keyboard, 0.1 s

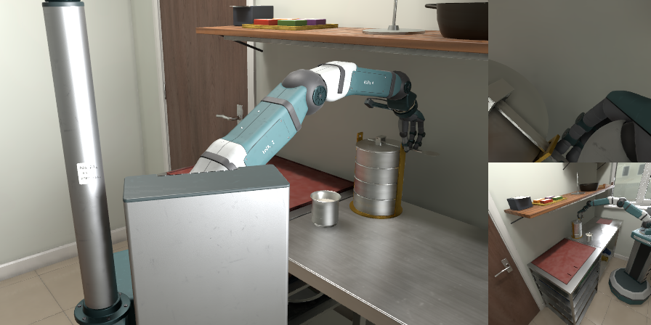R 479 406 1335, 6 100 6, 76 -9 65, 10, tips 15 34 124, 21 58 125, 4 58 125. Base. Camera 636, -1 32 95, 100 2 0

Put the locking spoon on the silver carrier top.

> r6 i1 z10 thumb 0 -1 0 index 0 3 0 middle 0 2 0
